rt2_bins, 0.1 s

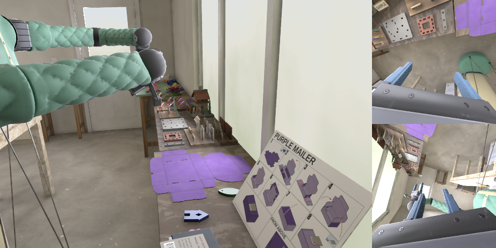R 651 -91 420, -28 87 -40, -79 -44 -42, 43. L 609 410 391, -9 28 -96, -35 -91 -23, 104. Base. Camera 778 -1000 560, 3 96 -29, 100 -4 -4

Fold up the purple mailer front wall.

0 130 130 125 139 150 108 154 134 120 120 131 128 127 14 128 128 128
